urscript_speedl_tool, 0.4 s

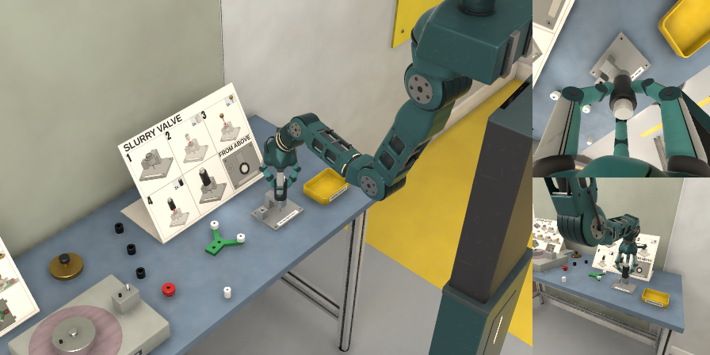R 40 1385 1585, 0 100 0, 86 0 -51, 30, tips 0 -21 152, 22 12 153, -21 12 152. Base. Camera 1497, 0 65 76, 100 0 0

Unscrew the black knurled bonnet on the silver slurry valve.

speedl(in_tool([-0.003, 0.002, 0.000, -0.01, -0.01, -1.98]), a=5)
rq_move(229)
set_thumb([0.000, 0.008, -0.005])
set_index([-0.007, -0.005, -0.008])
set_middle([0.008, -0.003, -0.006])
set_base([0.000, 0.000, 0.000])
